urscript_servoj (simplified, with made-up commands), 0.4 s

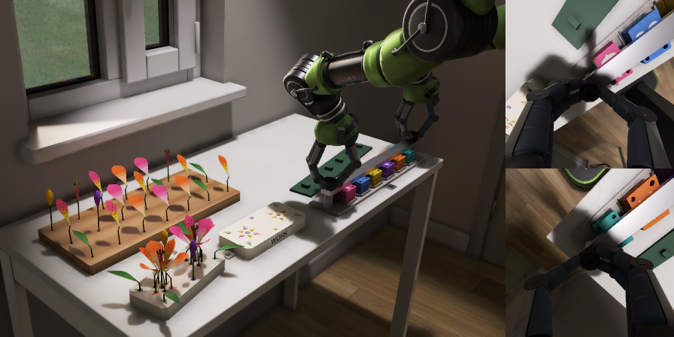R joints 6 0 69 -34 -91 -54, 387 -316 72, 1 0 -100, 58 81 1, 20, tips 0 -20 144, 12 17 145, -12 17 146. L joints -15 3 65 34 -90 54, 388 75 71, 2 0 -100, -70 -71 -1, 20, tips 0 20 144, 12 -17 146, -12 -17 146. Torso joints 835. Base. Camera -185 1027 608, 58 -70 -43, -76 -65 4
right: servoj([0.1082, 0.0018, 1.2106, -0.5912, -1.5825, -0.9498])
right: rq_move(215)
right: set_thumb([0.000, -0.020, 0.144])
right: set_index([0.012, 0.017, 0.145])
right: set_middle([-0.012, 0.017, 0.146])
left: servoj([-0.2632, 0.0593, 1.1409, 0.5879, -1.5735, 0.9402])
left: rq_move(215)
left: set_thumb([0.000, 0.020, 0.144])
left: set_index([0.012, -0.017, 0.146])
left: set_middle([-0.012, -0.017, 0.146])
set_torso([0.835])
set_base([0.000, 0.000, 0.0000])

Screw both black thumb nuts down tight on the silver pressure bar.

right: servoj([0.2719, 0.1258, 1.0644, -0.0801, -1.8791, -0.1150])
right: rq_move(245)
right: set_thumb([0.000, 0.009, 0.130])
right: set_index([0.012, -0.004, 0.137])
right: set_middle([-0.012, -0.006, 0.136])
left: servoj([-0.4089, 0.1892, 0.9743, 0.0928, -1.8527, 0.1284])
left: rq_move(245)
left: set_thumb([0.000, -0.008, 0.131])
left: set_index([0.012, 0.005, 0.137])
left: set_middle([-0.012, 0.004, 0.137])
set_base([0.000, 0.000, -0.0001])
